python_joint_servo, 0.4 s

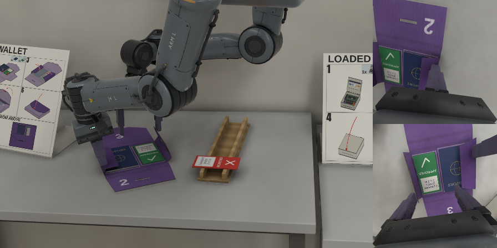R joints 4 -5 0 85 -63 -88 112, 410 -119 862, 0 12 -99, 75 66 8, 94. L joints 16 -9 -15 62 -31 -84 0, 451 23 831, -11 -9 -99, 74 65 -14, 0. Torso joints 593. Base. Camera -360 1237 1585, 38 -82 -42, -92 -39 -6
right.servo_j([0.062, -0.083, -0.001, 1.490, -1.098, -1.528, 1.953])
right.gripper.move(0.094)
left.servo_j([0.284, -0.151, -0.268, 1.087, -0.546, -1.460, -0.009])
left.gripper.move(0.000)
torso.move(0.593)
base.move(0.000, 0.000, 0.000)

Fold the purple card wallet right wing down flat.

right.servo_j([0.155, -0.109, 0.034, 1.328, -1.076, -1.482, 1.900])
left.servo_j([0.284, -0.146, -0.277, 1.074, -0.539, -1.442, -0.008])
left.gripper.move(0.001)
